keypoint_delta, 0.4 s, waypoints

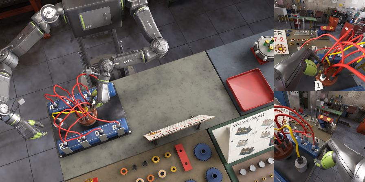R -464 1284 345, 41 89 21, 52 -4 -85, 11, tips 15 28 124, 15 66 125, 6 44 74, -10 40 66, -21 39 59. L -231 1280 472, -61 73 -32, -46 0 89, 2, tips 15 -35 124, 16 -60 126, 7 -45 63, -10 -43 56, -22 -41 51. Base. Camera 1458, 0 92 40, 100 0 0

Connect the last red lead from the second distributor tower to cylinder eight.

R494498524444514500464515505t500500500i500500500m500500500r500500500l500500500 L500500500502500496498500504t501488496i502511496m500500500r500501500l501500500 B500500500
